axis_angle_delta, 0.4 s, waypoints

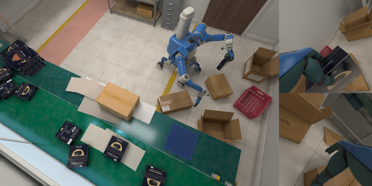R 643 -364 236, 0 0 -100, 31 -95 0, 96, tips 15 -12 123, 21 102 125, 4 106 125. L 522 179 622, 1 0 -100, -100 6 -1, 54, tips 15 -16 125, 20 -88 128, 5 -81 126. Base. Camera 741 -1368 2130, -35 24 -90, 64 77 -5

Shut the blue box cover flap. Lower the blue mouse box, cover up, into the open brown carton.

right position: -0.7 -0.4 -7.5; rotation: -0.02 -0.03 1.00 0.4; thumb: 0.0 0.0 0.0; index: 0.0 0.4 -0.1
left position: 0.0 0.0 0.0; rotation: -0.70 0.70 -0.14 0.4; gripper: 3.9; thumb: -0.1 -1.5 -0.2; index: -0.1 -0.2 -0.1; middle: 0.0 1.3 -0.3
base: 0.0 0.0 0.0
